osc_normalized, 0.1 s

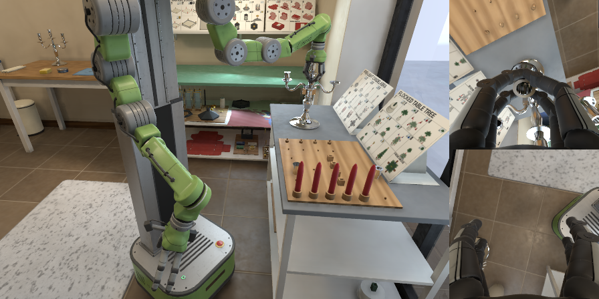R 341 -328 712, -20 -34 -92, -75 66 -8, 126, tips 18 -74 147, 18 74 147, -18 74 147, -18 -74 147. L 267 703 1016, -3 3 -100, -99 -16 3, 0, tips 20 3 144, 18 -6 145, -18 -12 146, -18 13 147. Base. Camera 810 -601 1379, -57 66 -49, 76 65 -1

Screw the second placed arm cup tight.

[0.000, 0.000, 0.000, 0.000, 0.000, 0.000, -1.00, 0.000, 0.000, 0.000, 0.000, 0.000, 0.000, 0.000, 0.000, 0.000, 0.000, 0.000, 0.000, 0.000, 0.003, -0.002, -0.010, 0.011, -0.320, 1.00, 0.000, 0.000, 0.000, 0.000, 0.000, 0.000, 0.000, 0.000, 0.000, 0.000, 0.000, 0.000, 0.000, 0.000, 0.000]
